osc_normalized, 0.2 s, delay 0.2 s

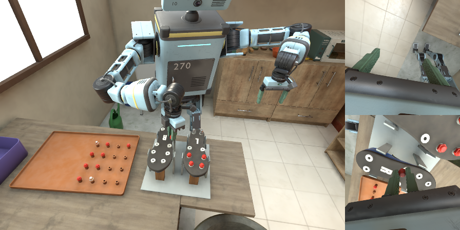R 463 -182 188, -1 -2 -100, 94 34 -2, 16. L 377 330 248, 0 1 -100, -20 -98 -1, 100. Base. Camera 1040 -307 768, -77 17 -62, 20 98 1

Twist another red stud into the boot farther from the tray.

[0.095, 0.161, 0.006, 0.001, -0.007, 0.176, 1.00, 0.000, 0.000, 0.000, 0.000, 0.000, 0.000, -0.82, 0.000, 0.000, 0.000]
